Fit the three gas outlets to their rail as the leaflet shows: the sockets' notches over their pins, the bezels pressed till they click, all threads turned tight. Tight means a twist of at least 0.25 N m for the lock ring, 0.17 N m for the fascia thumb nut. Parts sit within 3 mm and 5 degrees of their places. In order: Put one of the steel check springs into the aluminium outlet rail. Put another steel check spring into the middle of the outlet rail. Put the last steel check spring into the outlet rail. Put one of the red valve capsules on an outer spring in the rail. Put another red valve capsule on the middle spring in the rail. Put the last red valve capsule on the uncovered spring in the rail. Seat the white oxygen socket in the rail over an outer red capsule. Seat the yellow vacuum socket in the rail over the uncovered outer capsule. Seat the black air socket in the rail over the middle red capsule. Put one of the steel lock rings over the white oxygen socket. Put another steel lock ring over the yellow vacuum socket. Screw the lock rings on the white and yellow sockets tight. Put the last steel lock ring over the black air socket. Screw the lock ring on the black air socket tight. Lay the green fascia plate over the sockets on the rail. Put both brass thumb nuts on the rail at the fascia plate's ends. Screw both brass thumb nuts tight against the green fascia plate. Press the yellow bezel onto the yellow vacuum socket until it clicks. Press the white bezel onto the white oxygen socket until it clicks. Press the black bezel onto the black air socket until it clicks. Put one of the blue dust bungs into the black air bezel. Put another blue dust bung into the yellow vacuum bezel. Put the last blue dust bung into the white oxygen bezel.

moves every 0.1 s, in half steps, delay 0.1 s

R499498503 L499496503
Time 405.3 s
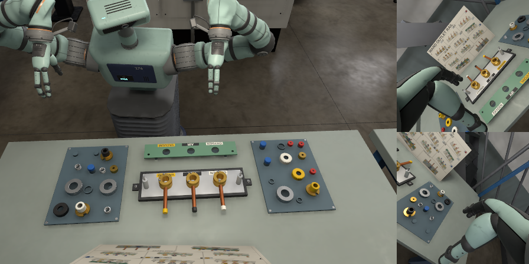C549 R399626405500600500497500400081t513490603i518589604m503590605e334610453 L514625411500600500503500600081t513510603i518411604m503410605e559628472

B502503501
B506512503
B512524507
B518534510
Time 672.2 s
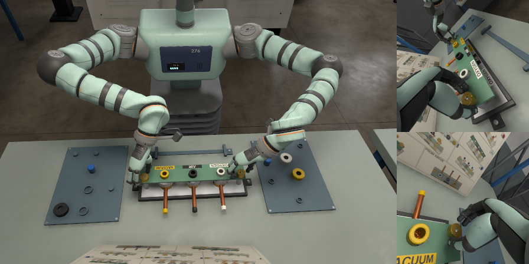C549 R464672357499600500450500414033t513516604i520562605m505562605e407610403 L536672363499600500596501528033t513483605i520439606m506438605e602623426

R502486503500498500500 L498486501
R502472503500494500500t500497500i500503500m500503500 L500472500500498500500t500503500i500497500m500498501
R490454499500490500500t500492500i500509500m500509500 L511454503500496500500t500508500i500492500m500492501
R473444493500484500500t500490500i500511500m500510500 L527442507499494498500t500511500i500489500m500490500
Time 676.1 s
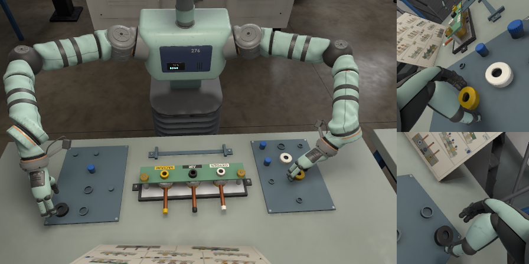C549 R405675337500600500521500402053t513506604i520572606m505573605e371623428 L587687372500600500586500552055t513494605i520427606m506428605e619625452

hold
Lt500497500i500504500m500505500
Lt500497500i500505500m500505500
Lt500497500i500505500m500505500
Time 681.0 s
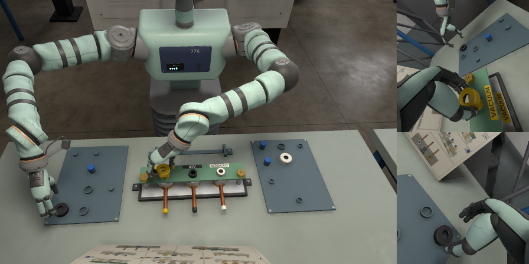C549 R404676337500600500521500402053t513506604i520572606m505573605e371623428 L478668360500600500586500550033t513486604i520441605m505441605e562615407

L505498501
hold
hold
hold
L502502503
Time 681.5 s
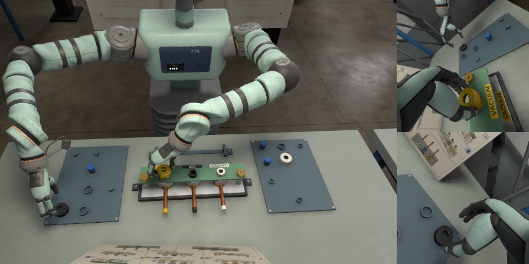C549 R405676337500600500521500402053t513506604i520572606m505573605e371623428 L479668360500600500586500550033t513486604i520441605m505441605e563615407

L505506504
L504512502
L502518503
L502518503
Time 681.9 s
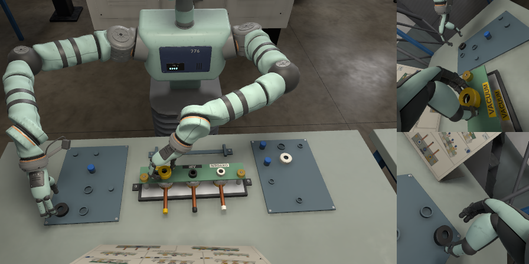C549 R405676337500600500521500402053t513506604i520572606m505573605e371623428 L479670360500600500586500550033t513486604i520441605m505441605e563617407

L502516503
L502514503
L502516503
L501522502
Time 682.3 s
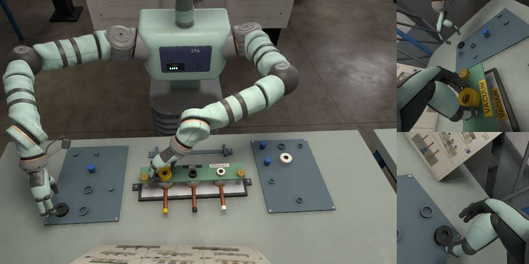C549 R405675338500600500521500402053t513506604i520572606m505573605e371623428 L479673360499600500586500550033t512486604i520441605m505441605e563619407

L503526501
hold
hold
L504516502
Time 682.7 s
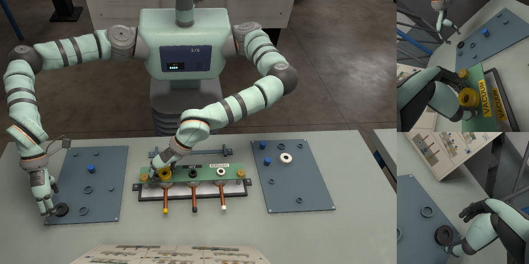C549 R405675338500600500521500402053t513506604i520572606m505572605e371623428 L479673360500600500586500550033t512486604i520442605m505441604e562619406

L504510502
L504502502
L504498502
L504498502
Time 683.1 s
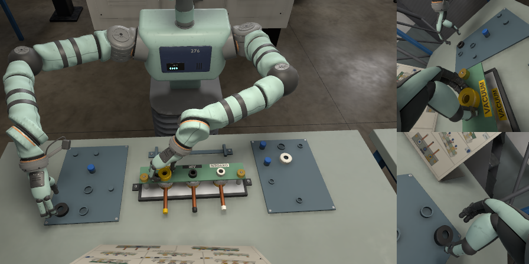C549 R405676337500600500521500402053t513506604i520572606m505573605e371623428 L479673360500600500586500550033t512486604i520442605m505441605e563619407

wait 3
Lt502476494i498511497m500511496
Lt500492499i499504499m500504499
Lt500501500i500499500m500499500
Lt500501500i500499500m500499500
Lt500502500i500498500m500498500
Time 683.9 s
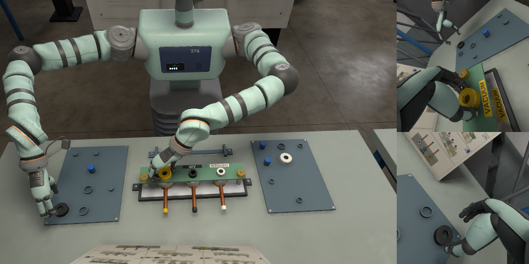C549 R405676337500600500521500402053t513506604i520572606m505572605e371623428 L479673360500600500586500550036t512488605i520440605m505440605e563619407

Lt500502500i500498500m500498500
Lt500505500i500494500m500494500
Lt500503500i500493500m500493500
Lt500501500i500495500m500495500
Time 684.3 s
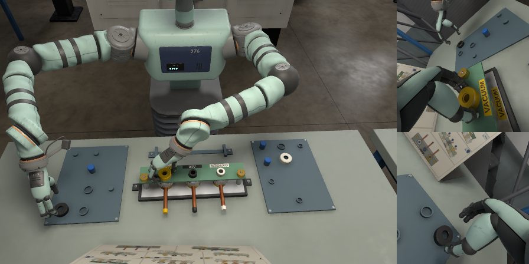C549 R405676337500600500521500402053t513506604i520572606m505573605e371623428 L479673360500600500586500550043t512491605i520436605m505436605e563619407

Lt500498500
L501494502
L501482502
L505468504t500502500i500497500m500497500
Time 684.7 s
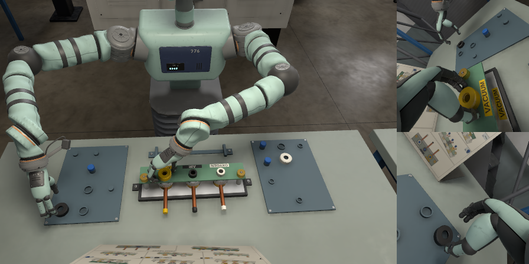C549 R405676337500600500521500402053t513506604i520572606m505573605e371623428 L479672360500600500586500550046t512490605i520432605m505432605e563618407

L517448509t500504500i500495500m500495500
L535438512
L565458519e558472523
L594484527
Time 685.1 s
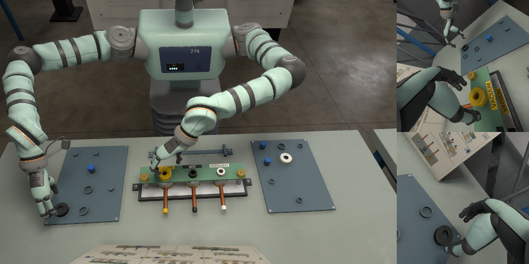C549 R404676337500600500521500402053t513506604i520572606m505573605e371623428 L486662362500600500586500550054t512493605i520428605m505428605e571612410

L605498530
L606504529
L605504530
L605502530
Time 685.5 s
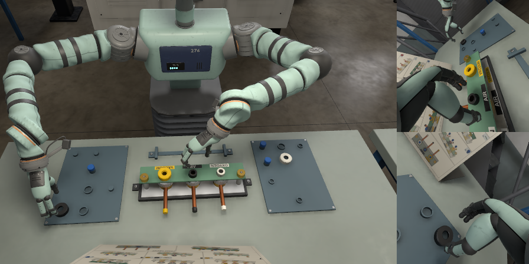C549 R405676337500600500521500402053t513506604i520572606m505573605e371623428 L506662367499600500586501550054t512494605i520428605m505427605e586612417

L605502530
L605504530
L607504531e564504567
L606504529e556500569
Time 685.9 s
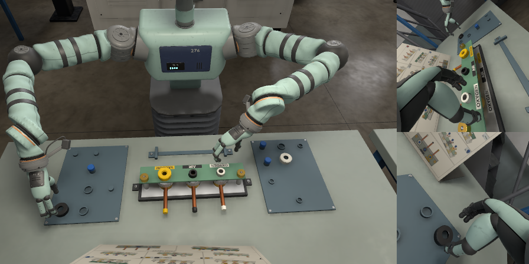C549 R405676337500600500521500402053t513506604i520572606m505573605e371623428 L532663375499600500586501550054t512494605i520428605m505427605e607614434

L605504530
L604502528
L605504530
L605504530
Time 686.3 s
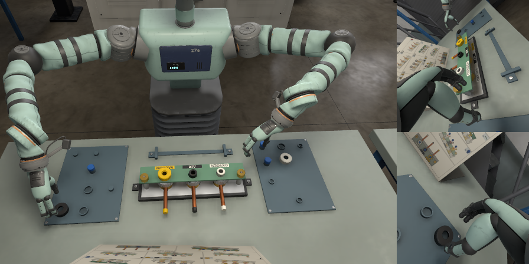C549 R405676337500600500521500402053t513506604i520572606m505573605e371623428 L554664381499600500586501550054t512494605i520428605m505427605e617614451

L605504530
L601506528
L584526524
L565548519
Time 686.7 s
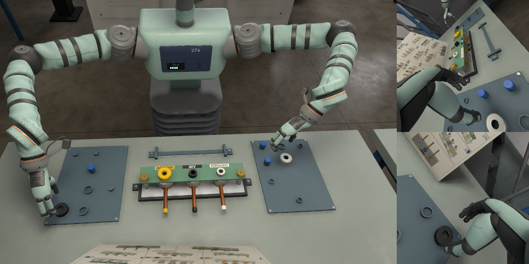C549 R405675337500600500521500402053t513506604i520572606m505573605e371623428 L573666386499600500586501550054t512494605i520428605m505427605e621614462

L537546511
L512534504
L501518502499500498500
hold
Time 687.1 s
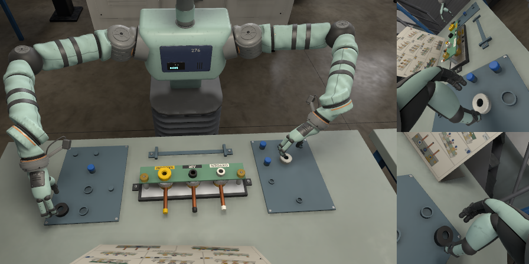C549 R405676337500600500521500402053t513506604i520572606m505573605e371623428 L580676388500600500587500550054t512494605i520428605m505427605e622616465

hold
hold
hold
L498498501
L496498500
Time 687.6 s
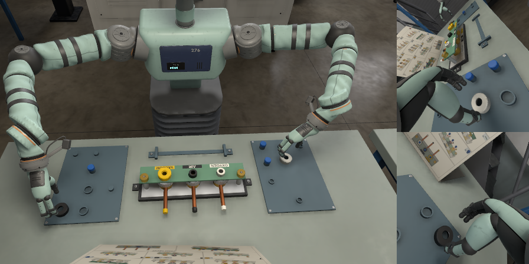C549 R405676337500600500521500402053t513506604i520572606m505573605e371623428 L580676388500600500586500550054t512494605i520428605m505427605e622616465

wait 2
L499496503
hold
L499498503
L499508503
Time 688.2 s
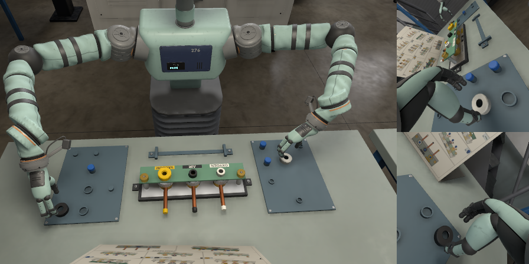C549 R405675337500600500521500402053t513506604i520572606m505573605e371623428 L580676388500600500586500550054t512494605i520428605m505427605e622616465

L501520502
L501534502
L501544502
L501536502
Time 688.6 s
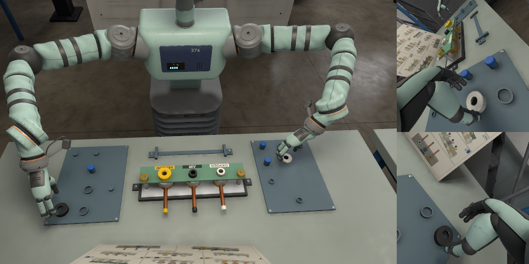C549 R405676337500600500521500402053t513506604i520572606m505573605e371623428 L580682388500600500587500550054t512494605i520428605m505427605e622617464

L499522503e497504488
L499510503
hold
hold
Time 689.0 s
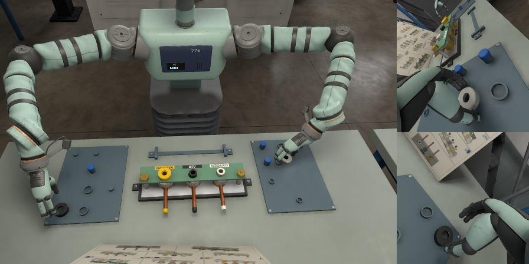C549 R405675337500600500521500402053t513506604i520572606m505573605e371623428 L580687388500600500587500550054t512494605i520428605m505427605e622619463

Lt500497500i500504500m500503500
Lt500495500i500506500m500505500
Lt500495500
Lt500495500i500505500m500505500
Lt500496500i500505500m500505500
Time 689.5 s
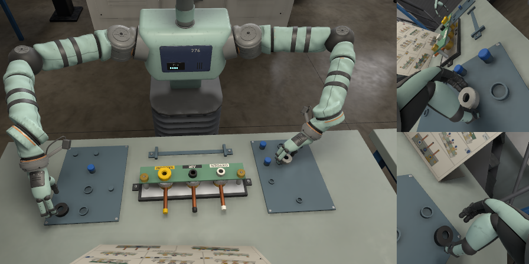C549 R405676337500600500521500402053t513506604i520572606m505572605e371623428 L580687388500600500586500550045t512490605i520433605m505432605e622619463

Lt500496500i500505500m500505500
Lt500496500i500505500m500505500
Lt500496500i500505500m500504500
Lt500501500i499500500m500502500
Lt501489498i499504499m500504499
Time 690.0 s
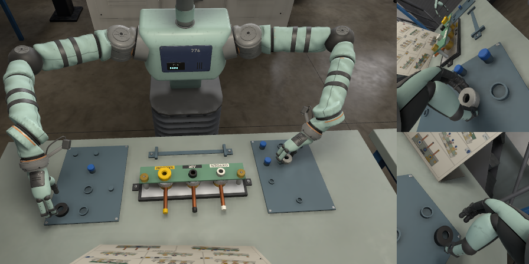C549 R405676337500600500521500402053t513506604i520572606m505573605e371623428 L580687388500600500586500550036t512487605i521439605m505438605e622619463

Lt502478495i499509498m500509497
Lt503469491i499514497m500513496
Lt502471491m500513495
Lt502471491i498516496m500515495
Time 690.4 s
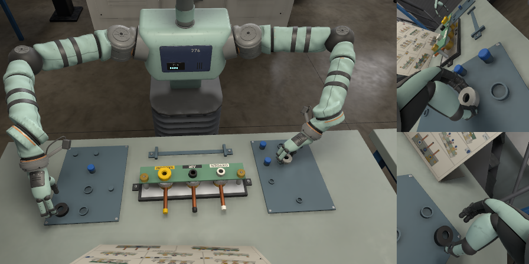C549 R405676337500600500521500402053t513506604i520572606m505573605e371623428 L580687388500600500586500550033t513484604i521439605m505438605e622619463

hold
hold
hold
L499484503
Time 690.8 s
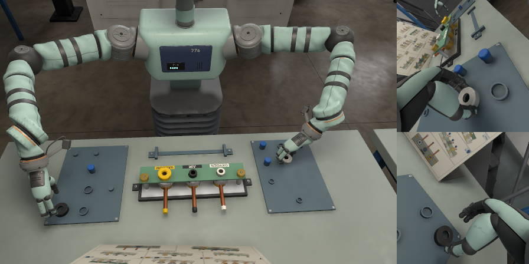C549 R405676337500600500521500402053t513506604i520572606m505573605e371623428 L580687388500600500586500550033t512484604i521439605m505438605e622619463

L499468503
L499444503
L496422500
L474416492502500499500
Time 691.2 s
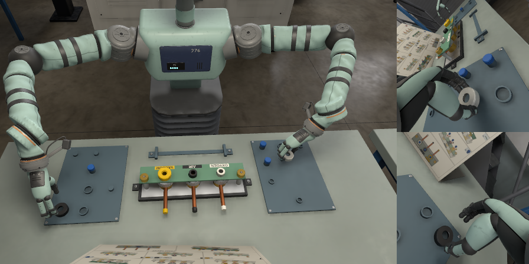C549 R405676337500600500521500402053t513506604i520572606m505572605e371623428 L580680388500600500586500550033t512484604i521439605m506438605e622617464

L450426483
L430454472
L414480466
L406494464e474506427
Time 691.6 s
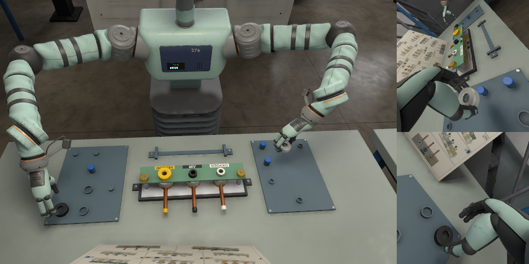C549 R405675337500600500521500402053t513506604i520572606m505573605e371623428 L568666383501600501586499550033t512484604i521439605m506438605e619615455

L407496465t504470490e466500425
L407496465
L407498465
L407498465
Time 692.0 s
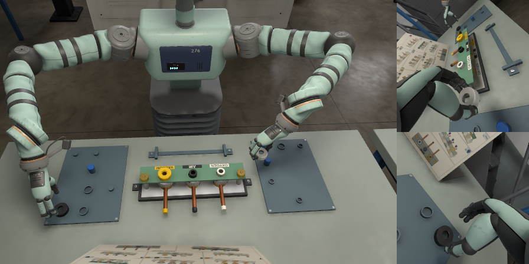C549 R405676337500600500521500402053t513506604i520572606m505573605e371623428 L547665374501600501586499550033t513484604i521439605m506438605e611615439

L407498465
L412498467
L424500471e446502446
L446506481e458502462
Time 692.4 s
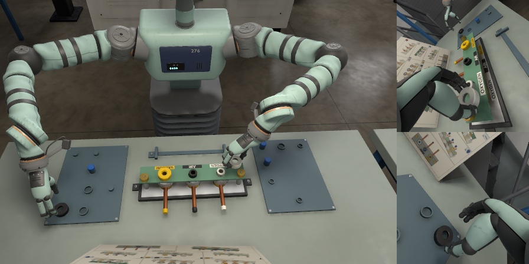C549 R405676337500600500521500402053t513506604i520572606m505573605e371623428 L527666366501600501586498550033t513484604i521439605m506438605e599615425

L470510490e475504478
L489506497
hold
L502498503498500501500
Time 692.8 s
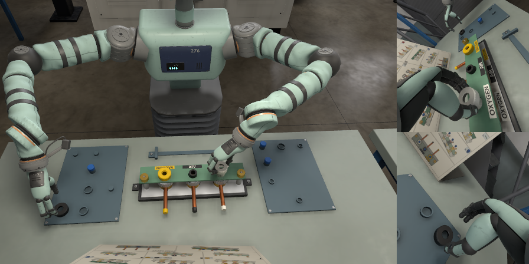C549 R405676337500600500521500402053t513506604i520572606m505573605e371623428 L521667364501600501586499550033t513484604i521439605m506438605e596616422

L502498503
R502498503 L501498502
R502508503 L503502501
R502520503500498500500 L503508501
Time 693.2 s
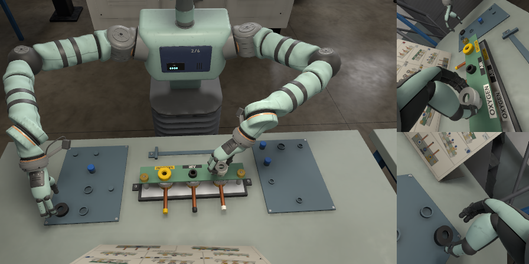C549 R405676337500600500521500402053t513506604i520572606m505573605e371623428 L521668364500600500586499550033t513484604i521439605m506438605e596616423

R502534503 L503514501
R501544502 L501518502
R501538502 L502518503
R502524503t500504500i500498500m500497500 L502516503
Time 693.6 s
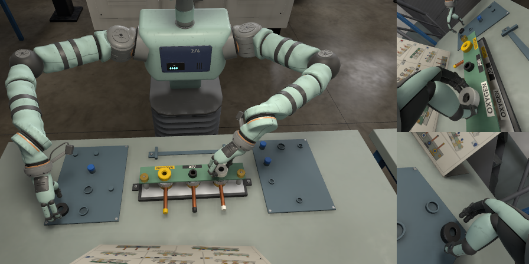C549 R405683337500600500522501402053t513506604i520572606m505573605e371626427 L521671363500600500586500550033t513484604i521439605m506439605e596618422

R502508503t500506500i500496500m500495500 L501514502
Ri500496500 L501518502
Rt500505500i500495500m500495500 L501520502
Rt500504500i500495500m500495500 L501522502
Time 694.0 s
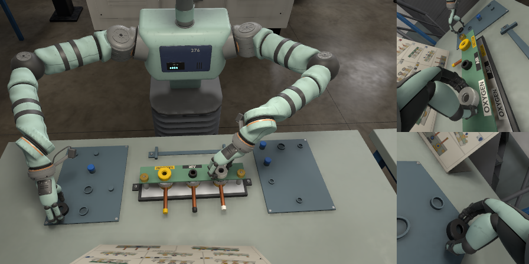C549 R405687338500600500522500402045t513511604i520569606m505568605e371628427 L521673363500600500586500550033t513484604i521440605m505439604e596619422

Rt499504500i500495500m500495500
Rt499504500i500495500m500495500
Rt500504500i500495500m500495500 L504514502
Rt500499500i500494500m501500500 L504510502
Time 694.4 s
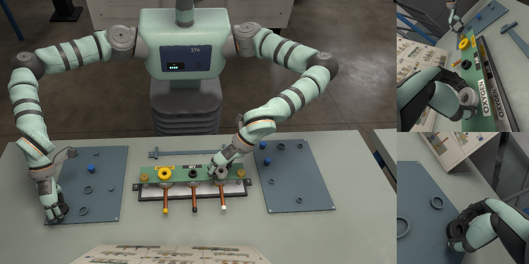C549 R405687338500600500522500402037t513514605i520563606m505564605e371628427 L521673363500600500586500550033t513485604i520440605m505440604e596619422

Rt500506499i500497499m500497499 L502504503
Rt501518496i499493498m500492497 L502498503
Rt502528492i499489497m499488496 L502498503
Rt502522495i499491498m499491497
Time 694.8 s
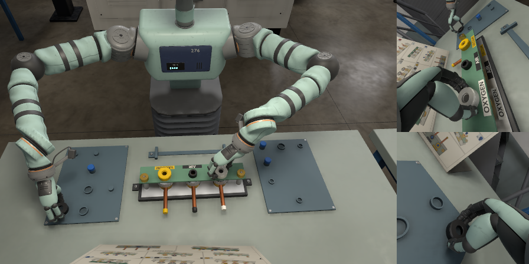C549 R405687338500600500522501402035t512515604i520561605m505562605e371628427 L521673363500600500586500550033t513485604i521440605m505439604e596619422

Rt502521495i499490498m500490497
Rm500489497
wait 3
R504496502t502522494i498489498
hold
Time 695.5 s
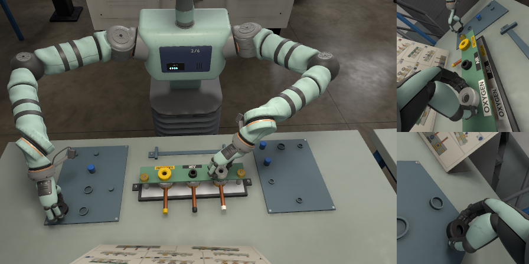C549 R405687338500600500522500402033t513516604i520561605m505562605e371628427 L521673363500600500586500550033t513485604i521440605m505439604e596619422

Rt502523494m500488497
Rt502524493i499488497
Rm500488496
Rt503525493i499487497m500487496 Lt501484497i499507499m500507498
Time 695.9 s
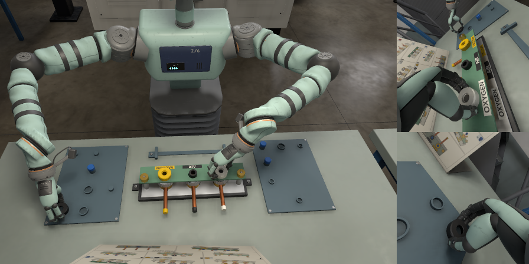C549 R405687337500600500522500402033t513516604i520561605m505562605e371628427 L521673363500600500586500550033t513485604i521440605m505439604e596619422

Rt503526493i498487497 Lt501500500i500501500m500501500
Lt500501500i500499500m500499500
Rt503527492 Lt500501500i500498500m500499500
Lt500501500i500498500m500498500
Rt503528491i498486496m499486495 Lt500502500i500497500m500497500
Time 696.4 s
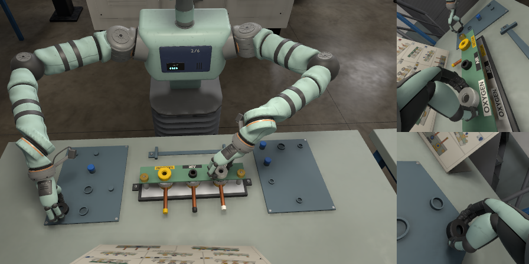C549 R405687337500600500522500402033t513516604i520561605m506562605e371628427 L521673363500600500586500550037t513487605i521438605m505437605e596619422

Lt500506500i500494500m500493500
Lt500504500
L501496502t500502500i499497500m500497500
Lt500499500
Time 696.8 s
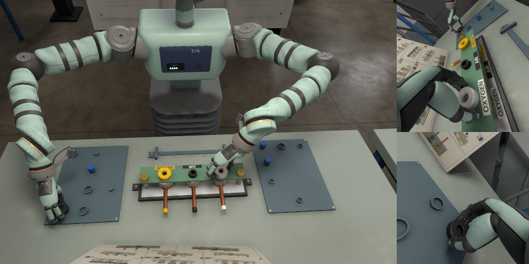C549 R405687337500600500522500402032t513516604i520561605m505562605e371628427 L521673363500600500586499550047t513491605i521432605m505431605e596619422

R501490502 L501490502
R501478502e503488498 L501480502
R502454503 L506462506
R502428503 L514442515
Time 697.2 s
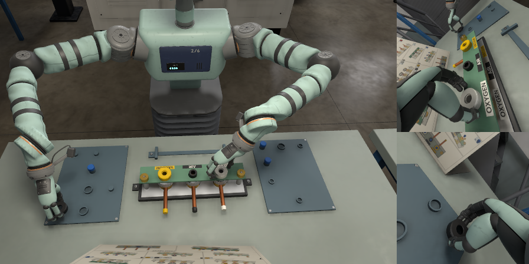C549 R405682337500600500522500402032t513516604i520561605m505562605e371625427 L522669363500600500586500550046t513490605i520432605m505431605e597617423

R519416507 L530446531t500495500i500504500m500504501
R543418514 L554472551
R570438519 L573496566m500505500
R591468522 L577506570t500494499i500503500
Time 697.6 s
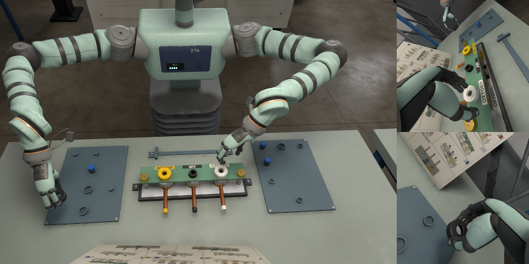C549 R413667340500600500522500402032t513516604i520561605m505562605e372619427 L532662373500600500586500550038t513486605i520436605m505435605e606613434

R599488524t502529490m500486495 L576506568t500499500i500501500
R600496526 L574506568
R600498526 L575508569
R599496529e537492461 L575508569
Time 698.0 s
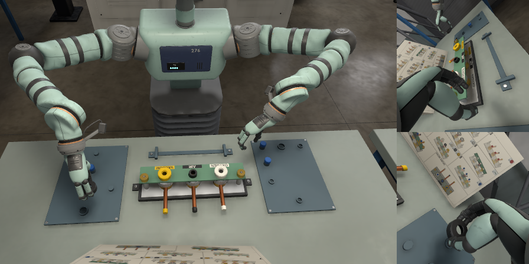C549 R433665344500600500521500402032t513517604i520561605m505562605e376619423 L546664386500600499586500550035t513484604i520437605m505437605e615613448

R599496529 L570514565
R600496526 L560526557
R600498526 L541534541
R598498527 L519532519
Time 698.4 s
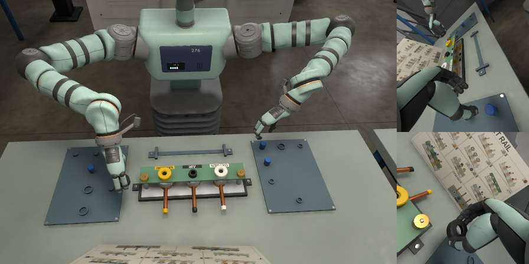C549 R458665351499600500521500402032t513517604i520561605m505562605e388617412 L561670400500600500586500550036t513485605i520437605m505437605e622612469

R597498525 L506522506
R597498525 L499508503500500500500
R598498527
R596496528
